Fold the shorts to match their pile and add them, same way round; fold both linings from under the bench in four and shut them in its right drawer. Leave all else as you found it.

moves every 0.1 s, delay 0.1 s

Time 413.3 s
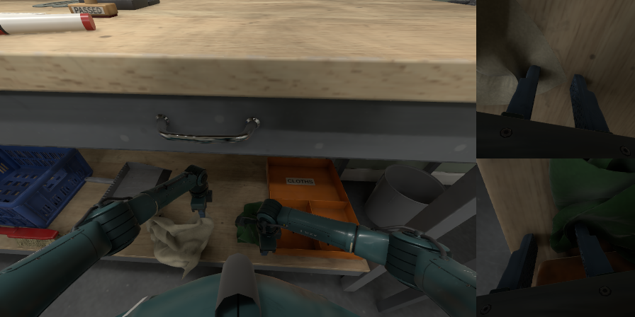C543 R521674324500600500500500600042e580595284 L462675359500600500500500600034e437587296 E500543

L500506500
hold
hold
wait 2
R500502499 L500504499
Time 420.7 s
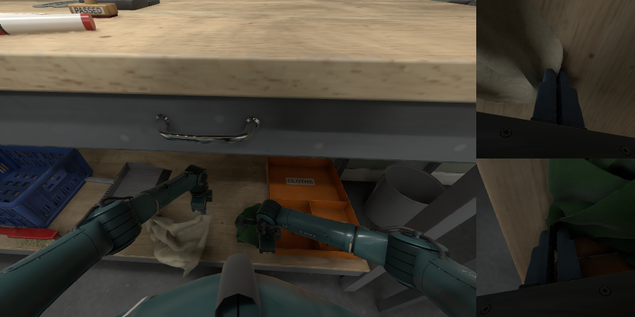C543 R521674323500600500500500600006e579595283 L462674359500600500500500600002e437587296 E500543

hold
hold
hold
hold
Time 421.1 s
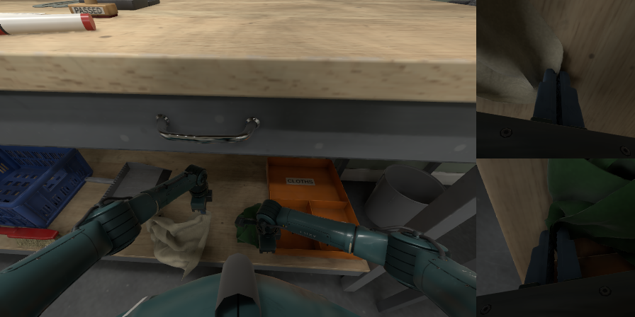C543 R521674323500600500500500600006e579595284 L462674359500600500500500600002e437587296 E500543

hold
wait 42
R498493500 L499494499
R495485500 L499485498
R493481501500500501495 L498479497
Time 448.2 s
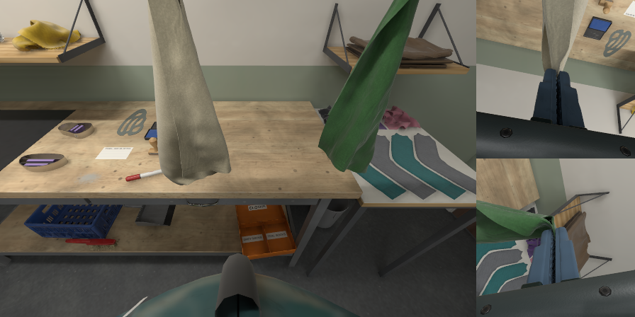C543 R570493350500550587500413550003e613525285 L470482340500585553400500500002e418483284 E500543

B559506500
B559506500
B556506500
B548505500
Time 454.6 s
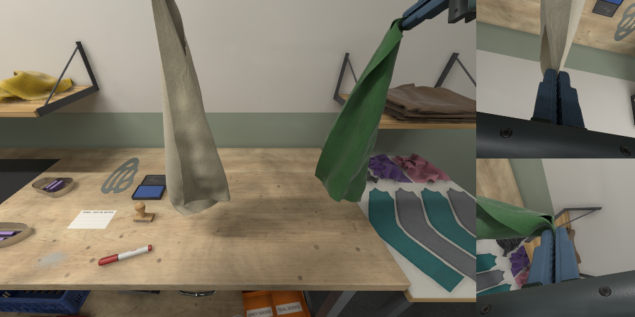C534 R570497349500550587500413550003e614528282 L470486339500585553400500500002e419486282 E500534

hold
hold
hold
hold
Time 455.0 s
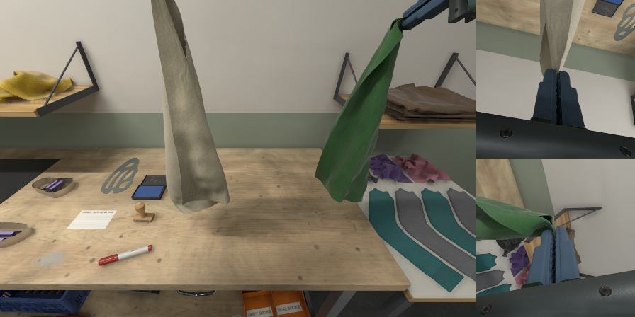C534 R570497349500550587500413550003e614528282 L470486339500585553400500500002e419486282 E500534

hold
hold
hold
R501503518501500500500
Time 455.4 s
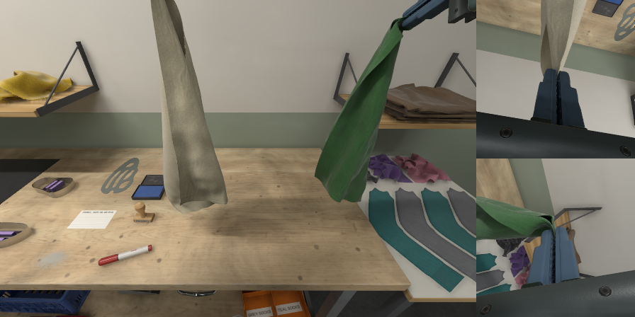C534 R570497349500550587500413550003e614528282 L470486339500585553400500500002e419486282 E500534

R503505537503500500500
R503507545503500500500
R503506544504500500500
R503506543504500500500
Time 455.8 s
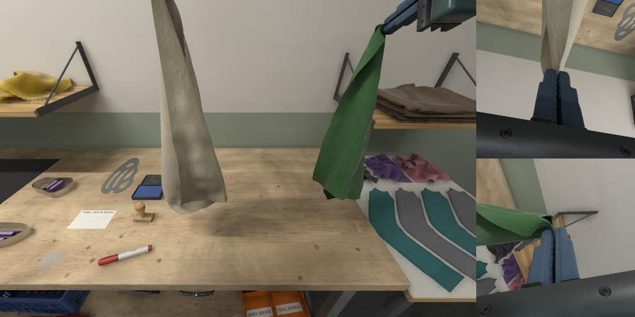C534 R572499366500547588500412547003e610530287 L470486339500585553400500500002e419486282 E500534

R503506543504500500500
R503506543504500499500
R503506543504500499500
R503506543504500500500
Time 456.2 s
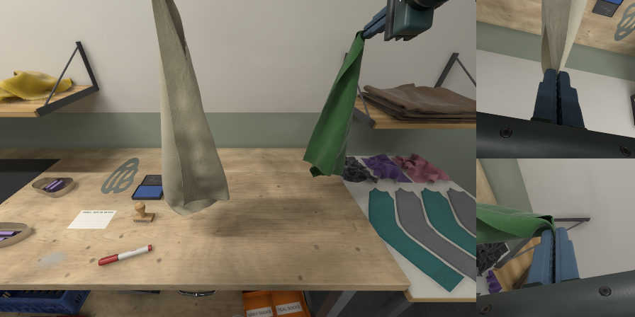C534 R573502385500543590500410543003e604531292 L470486339500585553400500500002e419486282 E500534

R503505543504500500500
R503505543504500500500
R503507541504500500500
R502514527501500500500
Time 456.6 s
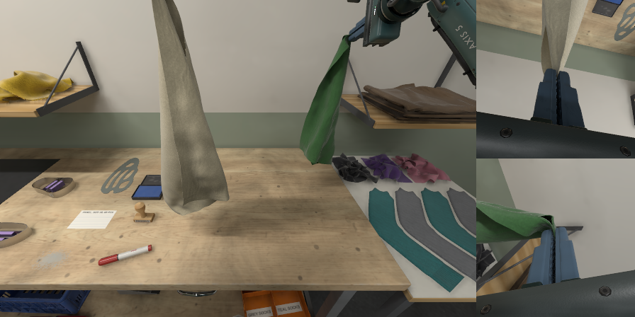C534 R575505403499539592500408539003e596531299 L470486339500585553400500500002e419486282 E500534

R501520512499500500500
R501523505498500500500
R502523503497500500500
R501525504496500500500
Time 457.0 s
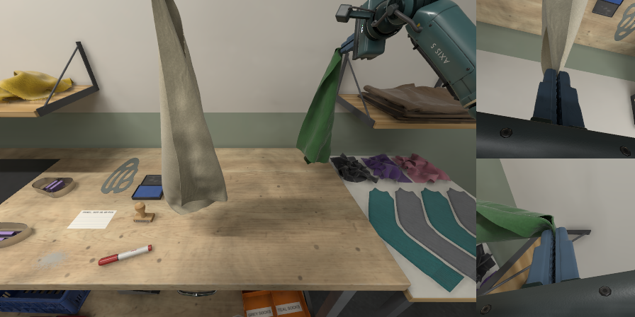C534 R575514407500542591500409542003e595534299 L470486339500585553400500500002e419486282 E500534

R500524504496500500500
R500525504497500500500
R501524502497500500500
R501526494496500500500
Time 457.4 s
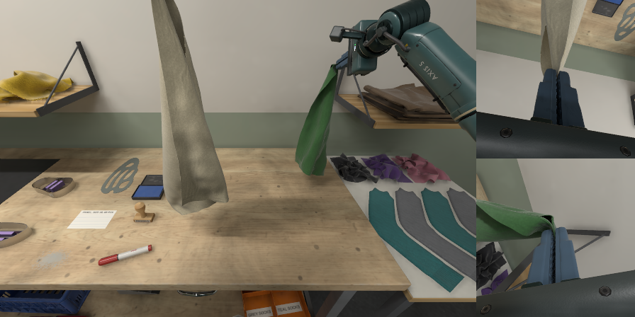C534 R576525409500546589500411546003e596538299 L470486339500585553400500500002e419486282 E500534

R501528484495500500500
R502530479494500500500
R502530479494500500500
R501530479494500500500
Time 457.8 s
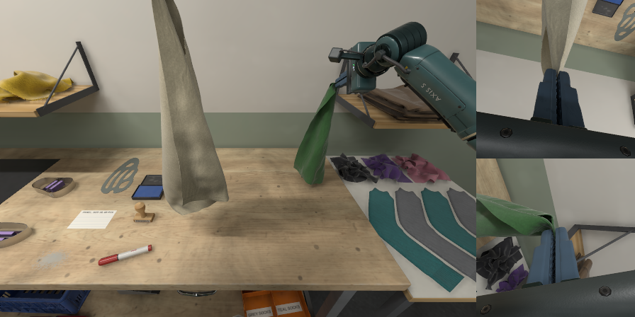C534 R576538401500553585500415553003e603545295 L470486339500585553400500500002e419486282 E500534

R501530480494500500500
R501530480494499500500
R501530479494499500500
R501530479494500500500
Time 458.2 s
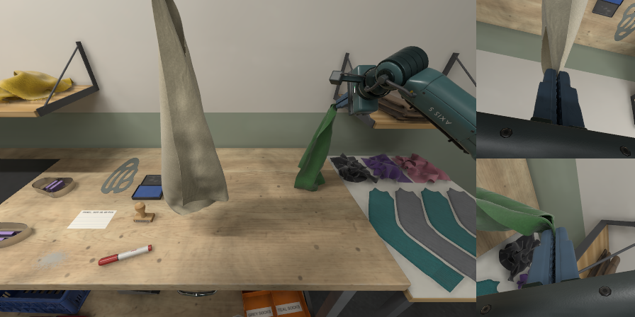C534 R576551392500560580499420560003e609550289 L470486339500585553400500500002e419486282 E500534

R501530479494500500500
R501530477493500500500
R501528476493500500500
R501517485495500500500
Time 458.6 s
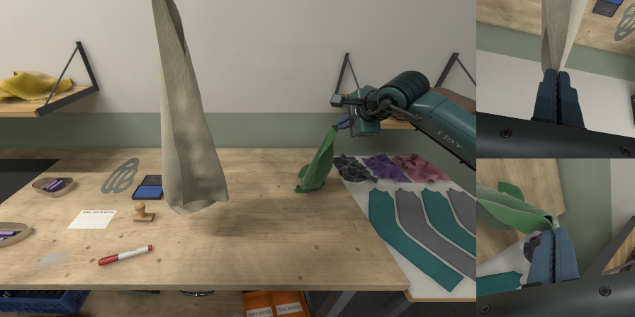C534 R577563382500567574499426567003e614554283 L470486339500585553400500500002e419486282 E500534

R500506495
hold
hold
hold
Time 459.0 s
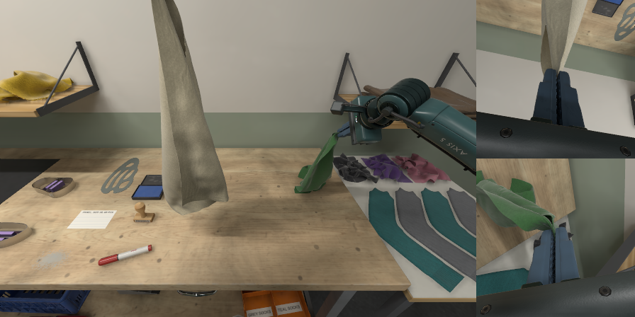C534 R577565381500569573499427569003e615554282 L470486339500585553400500500002e419486282 E500534

R501513489497500500500
R501526477494500500500
R502531473492500500500
R501531473492500500500
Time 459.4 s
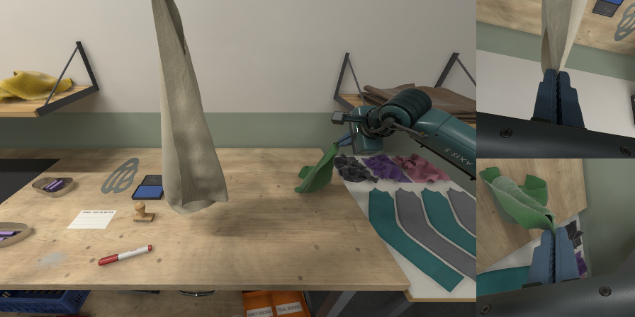C534 R577574373500574568499432574003e618556278 L470486339500585553400500500002e419486282 E500534

R500531473492500500500
R501531473492500500500
R501530473492500500500
R501530472492500501500
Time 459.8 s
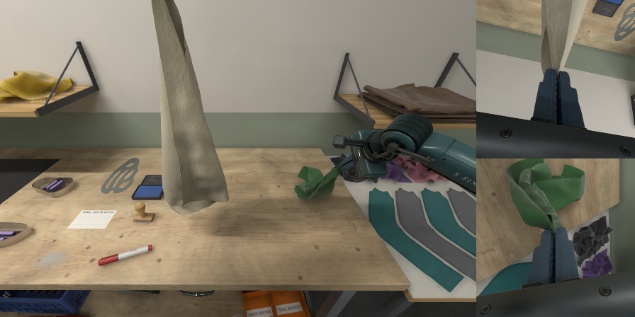C534 R577587362500581559499441581003e621558271 L470486339500585553400500500002e419486282 E500534

R501530472491500500500
R501530473491500500500
R500528475492500500500
R500525477493500500500
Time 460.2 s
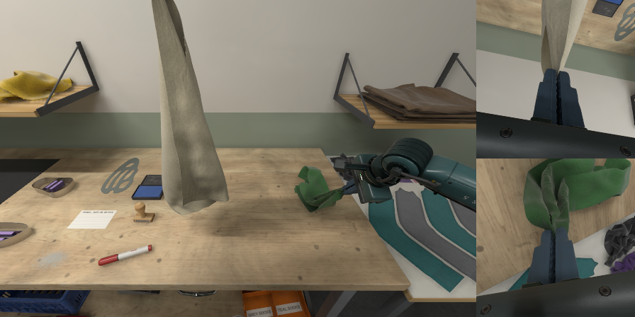C534 R578600350500587549500451587003e624559265 L470486339500585553400500500002e419486282 E500534

R500523477493500500500
R501522477493500500500
R500523477493500500500
R500523477493500500500
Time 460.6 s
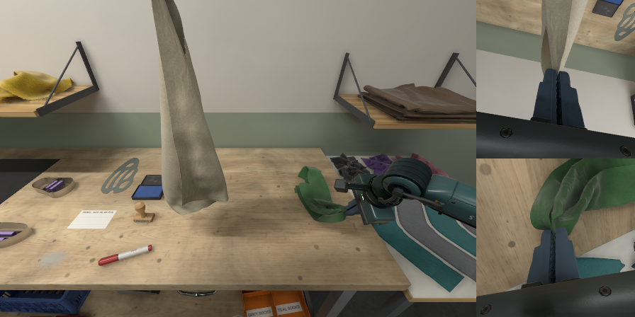C534 R578610340500592539500461592003e626560261 L470486339500585553400500500002e419486282 E500534

R500522477493500500500
R500523477492500500500
R501523477492500500500
R501523477493500500500
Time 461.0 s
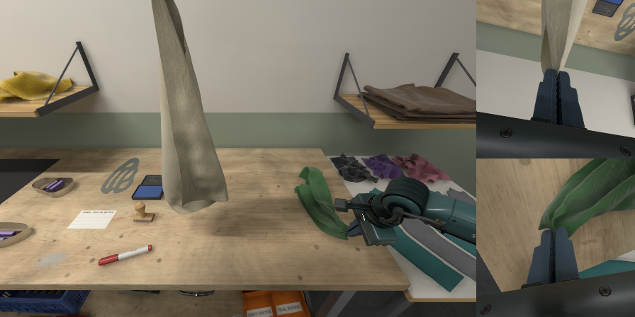C534 R578620330500596529500471596003e627560258 L470486339500585553400500500002e419486282 E500534

R500522476493500500500
R499521478494500500532
R500513487496500500500
hold
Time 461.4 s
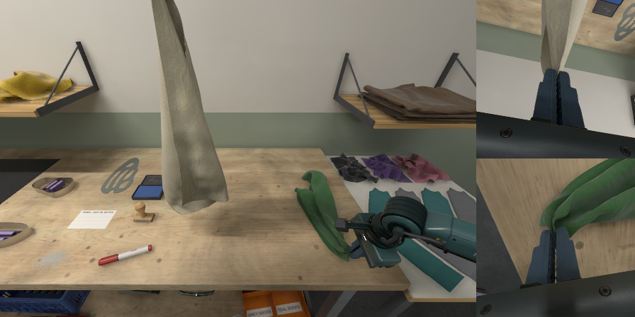C534 R578628322500598521500479598013e627561256 L470486339500585553400500500002e419486282 E500534

hold
R500500500
hold
R500500498
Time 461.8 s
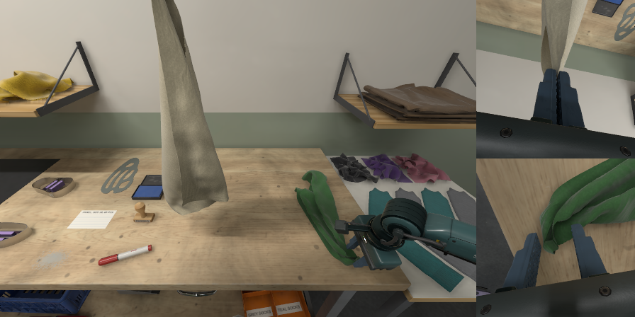C534 R578628322500598521500479598035e627561256 L470486339500585553400500500002e419486282 E500534

R499499491
R499497484
R499496481
R498495482
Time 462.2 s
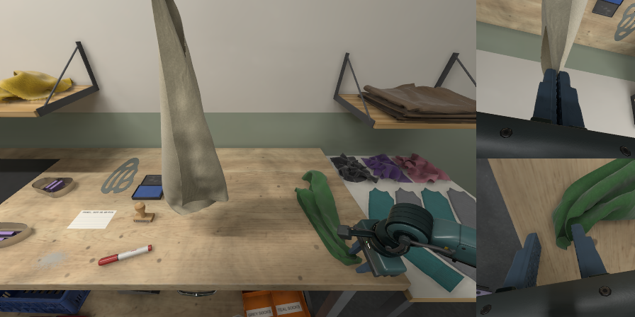C534 R577627316500598521500479598035e629559253 L470486339500585553400500500002e419486282 E500534

R494488491
R491478500501500500500
R489473506502500500500
R490473507
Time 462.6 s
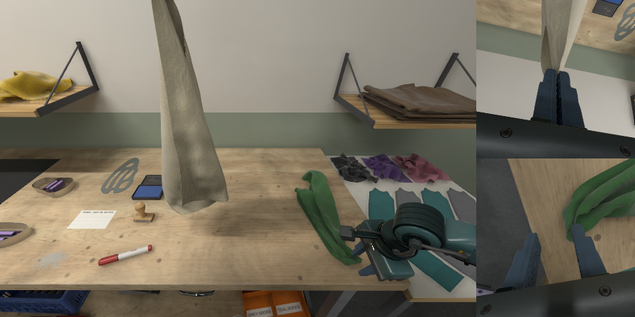C534 R574619315500597523500477597035e629557253 L470486339500585553400500500002e419486282 E500534

R490474506501500500500
R490475505
R493484503501500500500
hold
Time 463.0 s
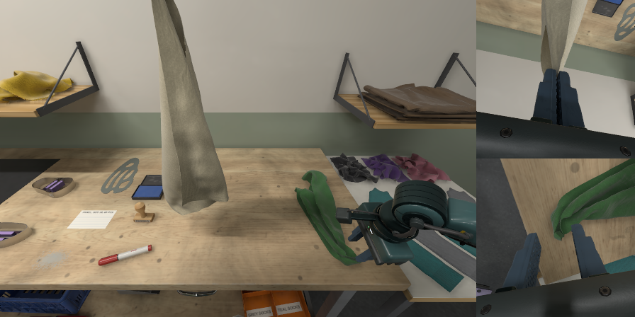C534 R570609317500597524500476597035e628557256 L470486339500585553400500500002e419486282 E500534

hold
hold
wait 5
R494495505500500507515
R486489509499499513500
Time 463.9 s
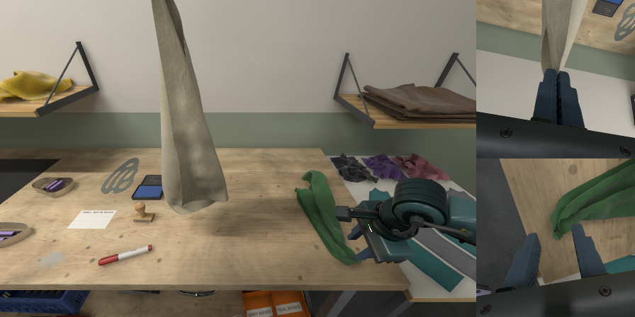C534 R570609317499597524500476597035e628557256 L470486339500585553400500500002e419486282 E500534

R483485511499499516500
R483485512499500516500
R484485512499500516500
R483485512499499516500
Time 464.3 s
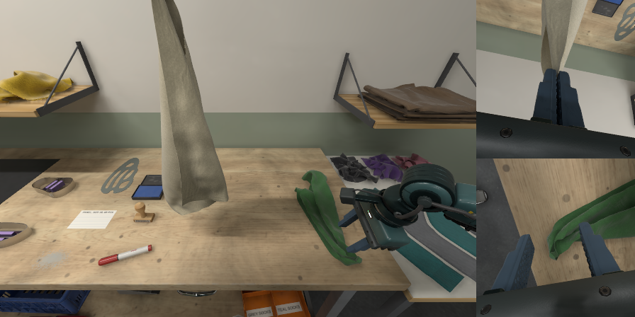C534 R563603322476595523505478597050e628556256 L470486339500585553400500500002e419486282 E500534

R484485512499499516500
R484484512499500516500
R484484511499500516500
R484484511499500515500
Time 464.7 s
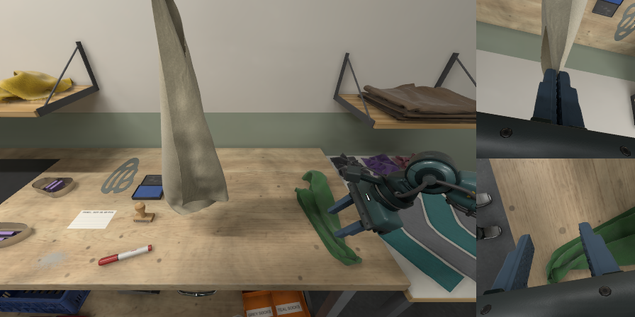C534 R556596327454587521509481598050e627558258 L470486339500585553400500500002e419486282 E500534

R484485511499500515500
R483485511500500516500
R481486511500500516500
R479488510499499516500
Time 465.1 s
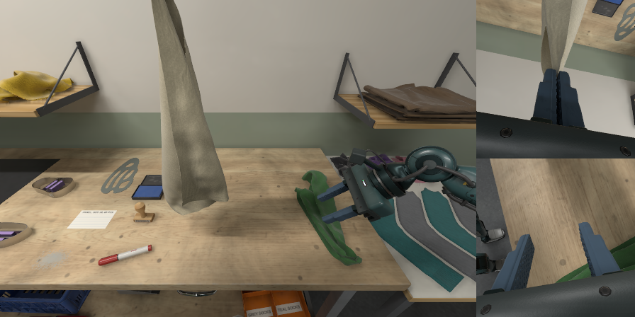C534 R548590332435574520513484598050e626560260 L470486339500585553400500500002e419486282 E500534

R478490510499499516500e494510508
R478490510500500516500e494510507
R478489509500500516500e493512507
R478489509500500517500e492514507
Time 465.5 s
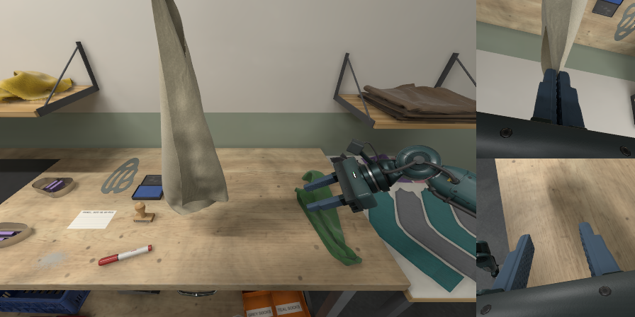C534 R539585336419556519515488598050e623565264 L470486339500585553400500500002e419486282 E500534

R478489510500500517500
R479488510499500516500
R479488509499500516500
R479488509500500516500
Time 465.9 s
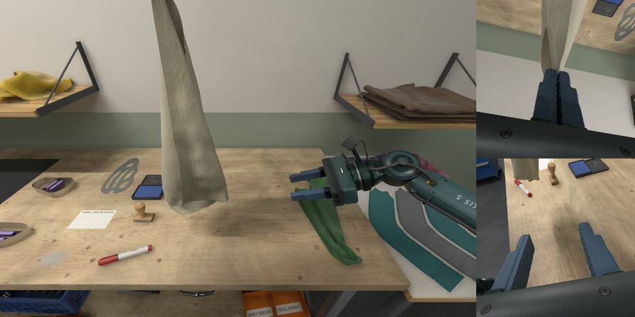C534 R530580340408535518516493598050e618573268 L470486339500585553400500500002e419486282 E500534

R479489510500500516500
R479488510500500516500
R479489509499500516500
R481489509499500515500
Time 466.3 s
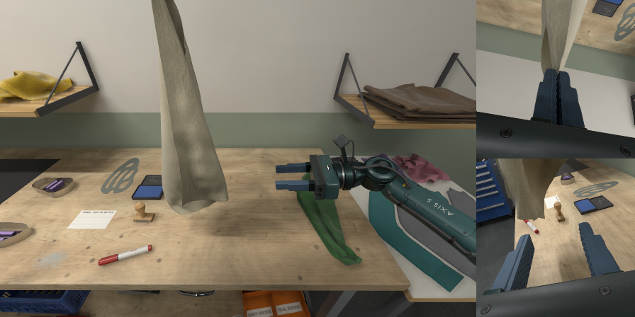C534 R520575344402512517517497599050e610582271 L470486339500585553400500500002e419486282 E500534

R489493506500500510500
hold
hold
hold
